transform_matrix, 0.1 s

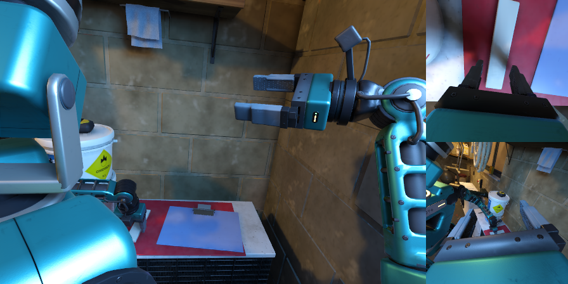R 370 -71 585, -22 97 -7, 88 23 42, 94. L 383 349 33, 26 20 -95, 62 -79 0, 58. Camera 26 -259 621, 75 58 -32, 63 -77 9
right matrix: -0.429 0.876 -0.222 0.370 -0.033 0.231 0.972 -0.071 0.903 0.424 -0.070 0.585; gripper: 0.094
left matrix: 0.744 0.618 0.255 0.383 0.585 -0.787 0.197 0.349 0.323 0.003 -0.947 0.033; gripper: 0.058

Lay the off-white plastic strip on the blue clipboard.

left matrix: 0.744 0.617 0.257 0.386 0.585 -0.787 0.197 0.351 0.324 0.003 -0.946 0.025
